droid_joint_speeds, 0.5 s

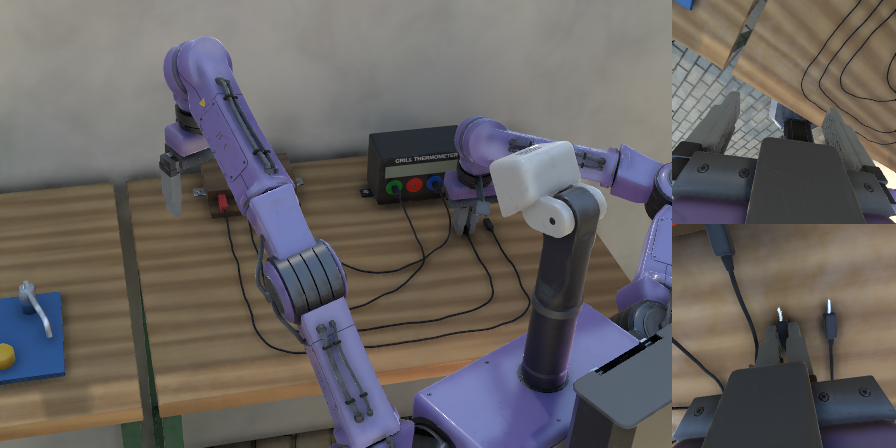R joints 125 60 68 103 -46 -110 99, 520 -309 16, 16 -7 -98, -41 -91 0, 11. L joints 147 3 15 33 53 -154 71, 542 225 284, 0 0 -100, 0 -100 0, 94. Torso joints 483. Base. Camera -641 915 1227, 63 -50 -59, -61 -79 3

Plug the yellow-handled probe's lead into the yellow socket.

[0.02, -0.10, 0.01, -0.28, 0.09, -0.08, -0.14, 1.00, 0.00, 0.00, 0.00, 0.00, 0.00, 0.00, 0.00, 0.00, 0.000, 0.000, 0.000, 0.000]
